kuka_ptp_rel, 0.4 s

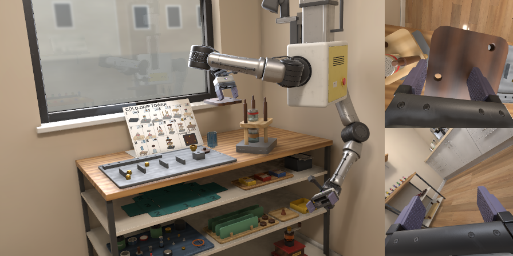R joints -29 -6 -57 57 -60 44 -130, -98 238 682, -7 100 5, 85 8 -52, 94. L joints 105 29 -104 106 122 -98 48, 414 120 1108, -42 19 -89, 43 90 -1, 74. Torso joints 452. Base. Camera -595 1670 1344, 62 -76 -21, -78 -62 -6

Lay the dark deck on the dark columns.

R: PTP_REL {A1 -0.07, A2 0.09, A3 -0.09, A4 0.28, A5 -0.07, A6 -0.15, A7 0.16}
L: PTP_REL {A1 2.27, A2 -8.31, A3 3.61, A4 2.17, A5 1.38, A6 -2.92, A7 -5.11}
L: GRIP(64.2)
SET_torso({t1 -0.9})
